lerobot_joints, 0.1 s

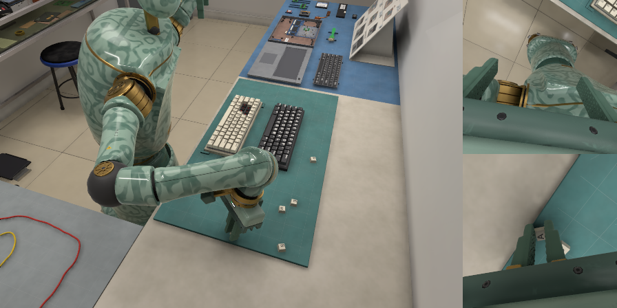R joints 137 82 -110 96 -145 141 -74, 451 -536 37, -21 -12 -97, -53 85 1, 14. L joints 156 43 -69 118 -89 146 -144, 301 176 292, 0 0 -100, 0 -100 0, 110. Torso joints 131. Base. Camera 479 -936 697, -5 71 -70, 100 7 0
{"right_j1.pos": 136.9, "right_j2.pos": 82.3, "right_j3.pos": -110.2, "right_j4.pos": 95.9, "right_j5.pos": -144.9, "right_j6.pos": 141.0, "right_j7.pos": -74.4, "right_grip.pos": 13, "left_j1.pos": 156.2, "left_j2.pos": 43.1, "left_j3.pos": -69.4, "left_j4.pos": 118.3, "left_j5.pos": -89.0, "left_j6.pos": 145.7, "left_j7.pos": -143.6, "left_grip.pos": 100, "t1.pos": 130.7, "forward.pos": 0.0, "left.pos": 0.0, "turn_left.pos": 0.0}

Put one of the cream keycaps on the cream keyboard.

{"right_j1.pos": 141.8, "right_j2.pos": 80.7, "right_j3.pos": -110.6, "right_j4.pos": 97.8, "right_j5.pos": -149.2, "right_j6.pos": 149.8, "right_j7.pos": -79.4, "right_grip.pos": 10, "left_j1.pos": 156.2, "left_j2.pos": 43.2, "left_j3.pos": -69.4, "left_j4.pos": 118.3, "left_j5.pos": -89.0, "left_j6.pos": 145.7, "left_j7.pos": -143.7, "left_grip.pos": 100, "t1.pos": 130.8, "forward.pos": 0.0, "left.pos": 0.0, "turn_left.pos": 0.0}
